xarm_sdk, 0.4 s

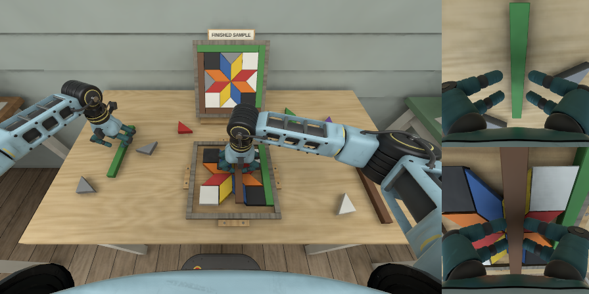R 414 -55 32, 0 -2 -100, -1 -100 2, 18, tips 19 -17 108, 19 17 108, -19 17 108, -19 -17 108. L 517 367 27, 0 0 -100, -4 -100 0, 33, tips 19 25 110, 19 -24 109, -19 -24 109, -19 24 109. Base. Head 0 55. Camera 126 1 567, 57 0 -82, 0 -100 0
right.set_servo_cartesian([414.3, -54.5, 32.1, 179.0, 0.1, -0.6])
right.set_gripper_position(139)
right.move_thumb(18.5, -17.3, 107.9)
right.move_index(18.6, 17.2, 108.2)
right.move_middle(-18.6, 17.2, 108.2)
right.move_ring(-18.6, -17.3, 108.1)
left.set_servo_cartesian([516.8, 367.3, 27.2, -179.9, -0.1, -2.5])
left.set_gripper_position(249)
left.move_thumb(18.6, 24.5, 109.5)
left.move_index(18.6, -24.3, 109.0)
left.move_middle(-18.6, -24.4, 109.3)
left.move_ring(-18.6, 24.5, 109.2)
base.move(0.0, 0.0, 0.0)
head.move(0.0, 55.0)

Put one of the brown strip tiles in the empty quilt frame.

right.set_servo_cartesian([396.7, 66.3, 28.4, 179.5, -0.4, -0.1])
right.set_gripper_position(27)
right.move_thumb(18.5, -13.2, 105.9)
right.move_index(18.6, 10.4, 103.7)
right.move_middle(-18.6, 10.2, 103.5)
right.move_ring(-18.6, -10.1, 103.3)
left.set_servo_cartesian([516.9, 367.3, 27.0, -179.9, -0.1, -2.5])
left.set_gripper_position(248)
left.move_thumb(18.6, 24.5, 109.6)
left.move_index(18.6, -23.6, 108.9)
left.move_middle(-18.6, -24.7, 109.2)
left.move_ring(-18.6, 24.6, 109.1)
base.move(0.1, -0.1, 0.0)
